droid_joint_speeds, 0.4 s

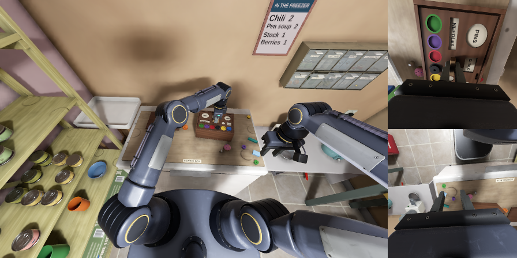R joints -14 -11 -15 121 -24 71 8, 292 -292 263, 0 0 -100, 0 100 0, 38. L joints -26 77 17 39 -34 78 -54, 583 -118 121, 1 1 -100, 99 -12 1, 11. Torso joints 582. Base. Head 2 53. Camera 47 1 737, 60 2 -80, 4 -100 0

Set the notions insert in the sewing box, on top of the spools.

[0.00, 0.00, 0.00, 0.00, 0.00, 0.00, 0.00, 0.65, 0.04, 0.08, -0.02, 0.03, -0.01, -0.11, 0.00, 1.00, 0.000, 0.000, 0.000, 0.000, 0.00, 0.00]
